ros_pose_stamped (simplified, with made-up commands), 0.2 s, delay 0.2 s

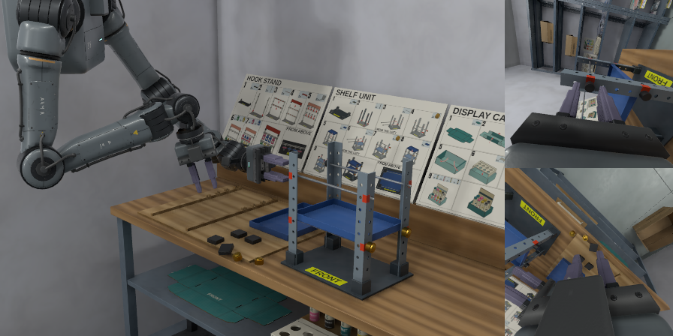R 376 -138 226, 25 1 -97, -97 -6 -25, 30. L 574 -96 248, 65 -76 1, 1 0 -100, 34. Base. Camera 487 -1771 754, 0 96 -28, 100 -1 -1
right_pose: {position: {x: 0.3756, y: -0.1382, z: 0.2261}, orientation: {x: -0.722, y: 0.680, z: -0.088, w: 0.092}}
right_gripper: {position: 0.0299}
left_pose: {position: {x: 0.5742, y: -0.0959, z: 0.2485}, orientation: {x: -0.241, y: 0.660, z: -0.666, w: 0.250}}
left_gripper: {position: 0.0337}
base: {forward: 0.0000, left: 0.0000, turn_left: 0.000}

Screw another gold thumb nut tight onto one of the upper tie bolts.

right_pose: {position: {x: 0.3754, y: -0.1381, z: 0.2257}, orientation: {x: -0.722, y: 0.680, z: -0.088, w: 0.093}}
left_pose: {position: {x: 0.5537, y: -0.0719, z: 0.2474}, orientation: {x: -0.241, y: 0.660, z: -0.667, w: 0.250}}
base: {forward: 0.0001, left: 0.0000, turn_left: 0.000}
